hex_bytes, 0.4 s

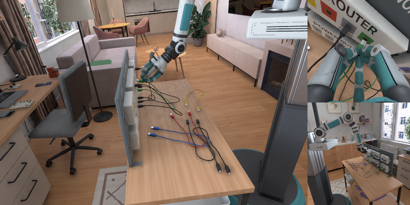R -86 384 975, -78 60 -19, 2 33 94, 8, tips 0 -11 145, 11 -4 145, 6 9 145, -7 11 146, -12 -5 146. Base. Camera 1410, -4 48 87, 100 9 0

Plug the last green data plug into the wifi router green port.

8417D47CB7AA5FF9C8FFF800800800800800800800800800800800800800800800800800800
